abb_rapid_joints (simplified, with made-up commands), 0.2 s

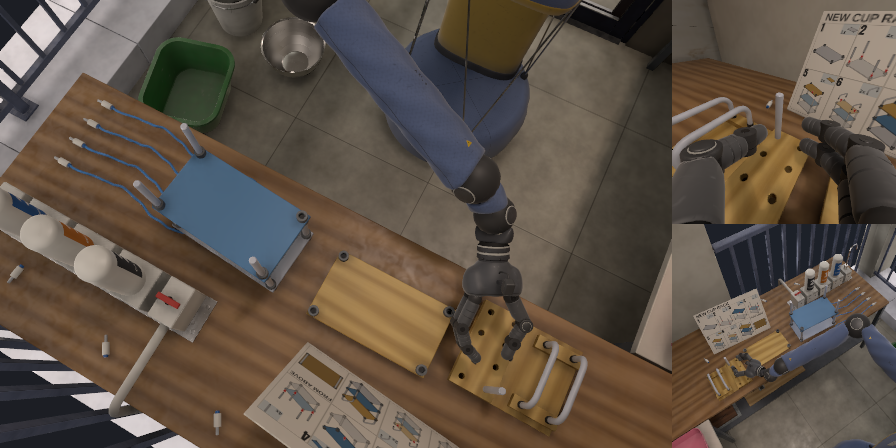R joints 98 3 -117 88 -18 -45 -141, 965 328 110, 81 44 -38, 48 -88 1, 43, tips 0 -33 177, 15 32 178, -15 32 178. Torso joints 532. Base. Camera 1143 88 1112, -25 -14 -96, -48 88 0
MoveAbsJ [98.0,2.7,-117.1,87.5,-17.7,-44.8,-140.6], v10, fine, tool0;
g_MoveTo 43.2;
Set_thumb [0.0,-33.4,176.8];
Set_index [15.2,32.4,178.1];
Set_middle [-15.2,32.3,178.0];
Set_torso [532.2];
Set_base [0.0,0.0,0.0];

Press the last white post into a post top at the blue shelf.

MoveAbsJ [97.6,0.6,-121.8,84.2,-5.9,-45.4,-145.3], v150, fine, tool0;
g_MoveTo 43.0;
Set_thumb [0.0,-33.5,176.8];
Set_index [15.2,32.0,178.0];
Set_middle [-15.2,32.6,178.0];
